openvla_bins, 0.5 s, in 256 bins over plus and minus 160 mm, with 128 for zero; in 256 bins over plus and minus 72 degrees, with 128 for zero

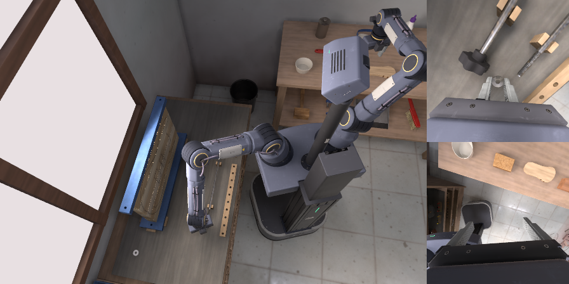R 731 -406 1384, 9 45 89, 98 -21 1, 110. L -51 431 1466, 10 44 89, 94 -34 7, 25. Base. Camera 1517, -9 -45 -89

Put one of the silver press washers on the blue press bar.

128 128 128 128 128 128 255 125 115 103 128 128 128 52 128 128 128
